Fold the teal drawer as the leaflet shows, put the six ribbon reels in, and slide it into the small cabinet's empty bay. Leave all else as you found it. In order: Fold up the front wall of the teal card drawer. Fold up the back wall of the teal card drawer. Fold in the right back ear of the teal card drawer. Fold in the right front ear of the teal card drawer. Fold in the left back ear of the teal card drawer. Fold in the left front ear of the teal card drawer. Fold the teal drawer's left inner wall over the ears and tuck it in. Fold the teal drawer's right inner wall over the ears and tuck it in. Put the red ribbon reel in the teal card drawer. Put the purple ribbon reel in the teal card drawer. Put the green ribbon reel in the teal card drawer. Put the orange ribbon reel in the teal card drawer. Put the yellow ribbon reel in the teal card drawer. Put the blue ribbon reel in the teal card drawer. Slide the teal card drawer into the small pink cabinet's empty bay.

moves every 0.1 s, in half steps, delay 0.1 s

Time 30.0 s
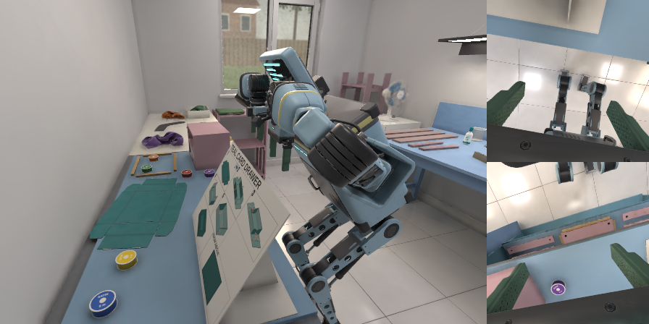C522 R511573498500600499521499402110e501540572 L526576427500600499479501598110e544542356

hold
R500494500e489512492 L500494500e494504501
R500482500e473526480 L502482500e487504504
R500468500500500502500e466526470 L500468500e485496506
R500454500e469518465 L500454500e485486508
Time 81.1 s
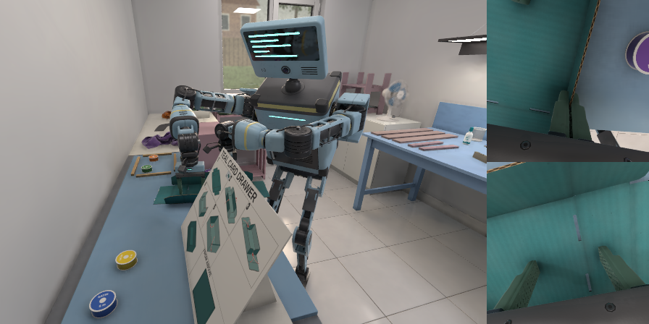C522 R444626464499600499401499487080e428539533 L479620488499600499487501599001e545565449

hold
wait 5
L498502497500500500510
L499502498500500500509
L499502498502500499500
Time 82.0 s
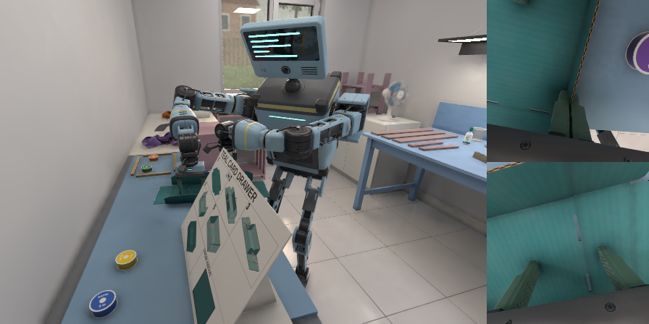C522 R444626464499600499401499487080e428539533 L479620488499600499487501599010e545565449

L499502498
L499500498500500500520
L500494500
L503484501500500500521
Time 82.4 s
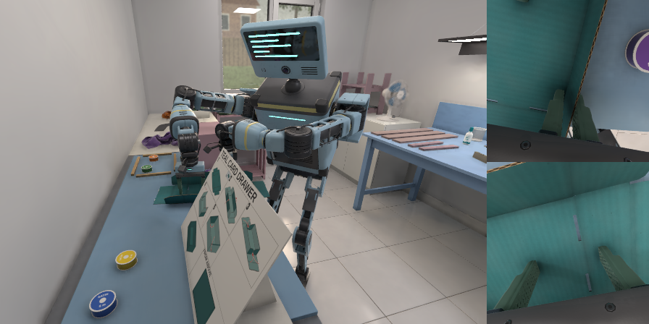C522 R444626464499600500401499487080e428539533 L480620489500600500487500599020e545565449

L510470500
L517458503502500499495
L519462506
L521472510500500500480
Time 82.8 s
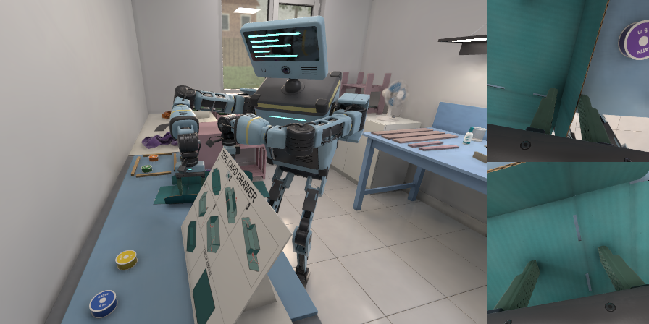C522 R444626464499600500401499487080e428539533 L483612490500600500487500599029e546562447

L532478522
L544482535501500497486
L552492547e504496495
L552508551e502502499
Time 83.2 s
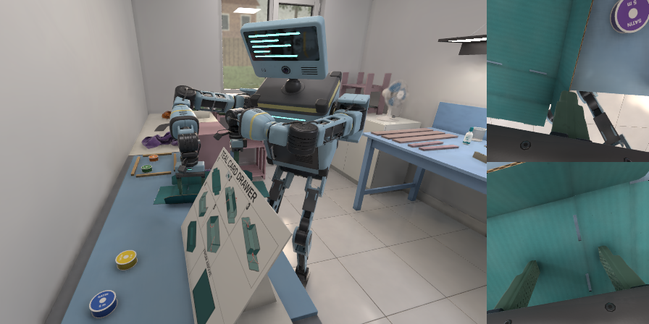C522 R444626464499600500401499487080e428539533 L491607496500600500487500599000e547560445

L541536535500500500500
L523564516
L510572500
L502564492
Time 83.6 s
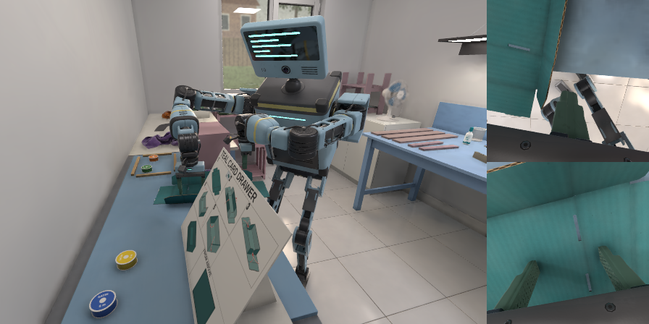C522 R444626464499600499401499487080e428539533 L500617503500600499487501599000e548564444

L504542473
L510518454
L508502441
L498496433
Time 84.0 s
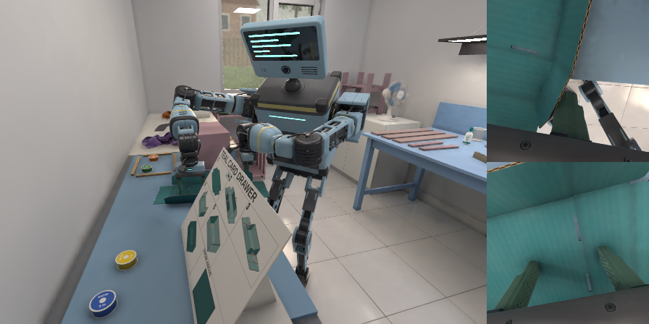C522 R444626464499600499401499487080e428539533 L502624496500600500487500599000e552569441

L485492435
L473488439e513480484
L462484448
L455484463
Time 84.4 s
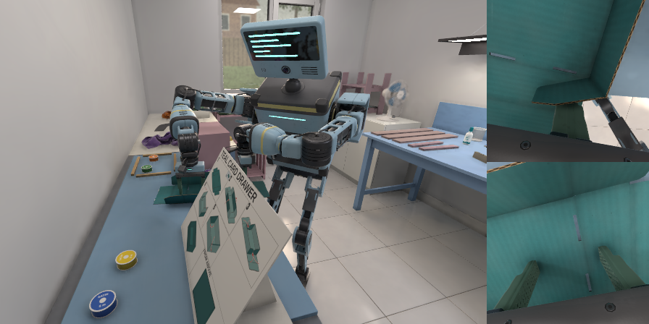C522 R444626464499600499401499487080e428539533 L498622483500600500487500599000e557567435

L449496479
L446510489
L448518502
L452520511
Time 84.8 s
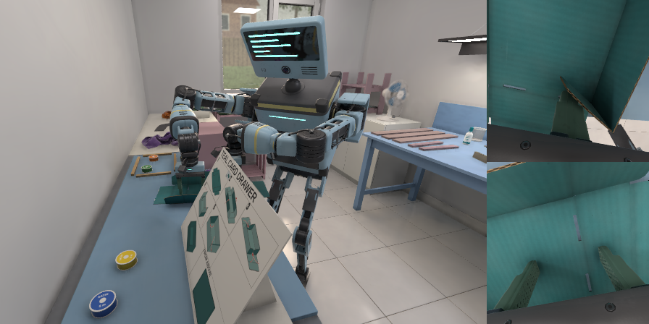C522 R444626464499600499401499487080e428539533 L487621479500600500487500599000e553565439

L461518517
L469516519
L479510512
L485504503
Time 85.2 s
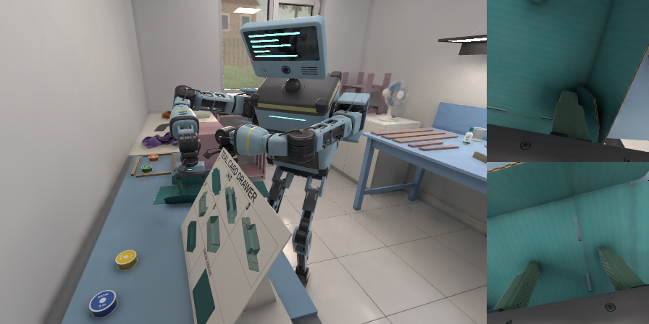C522 R444626464499600499401499487080e428539533 L480625483500600500487500599000e547567446

L494496487
L500488471
L506474452
L513464438e526472463
